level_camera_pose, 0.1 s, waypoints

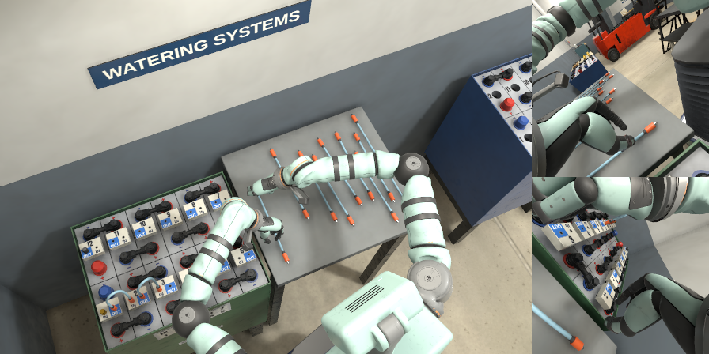R 2 1421 650, -22 94 28, -95 -14 -28, 14, tips 13 21 104, 12 58 105, 6 36 62. L 48 1431 503, 4 98 -19, -92 -4 -38, 5, tips 13 -27 105, 13 -52 105, 6 -37 62. Base. Camera 2394, 2 90 44, 100 -2 0
R501855412478594528405486472014t500500500i500500500m500500500 L512858376504598481408496462005t500500500i500500500m500500500 B500500500

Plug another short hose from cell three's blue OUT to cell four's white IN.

R503865415479591536407493463014i501501500m500500499 L517865378509595470408497462005t500501500i499500500m500500499
